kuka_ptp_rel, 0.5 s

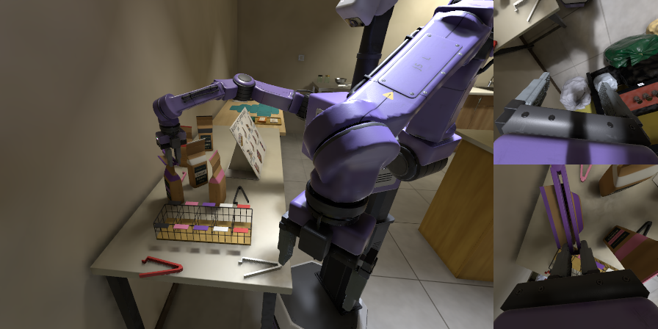R joints 109 26 64 62 -40 -101 -47, 639 -218 1035, 3 -8 -100, -95 -33 0, 21. L joints 170 11 -21 104 14 -74 32, 440 419 1137, 0 0 -100, -51 86 0, 94. Torso joints 785. Base. Camera 610 603 1440, -27 -84 -47, -96 29 2

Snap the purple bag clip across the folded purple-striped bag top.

R: PTP_REL {A1 -2.72, A2 0.77, A3 1.95, A4 -0.29, A5 -2.18, A6 1.25, A7 -0.81}
R: GRIP(11.1)
L: PTP_REL {A1 -0.07, A2 -0.06, A3 0.08, A4 -0.01, A5 0.02, A6 0.03, A7 0.06}
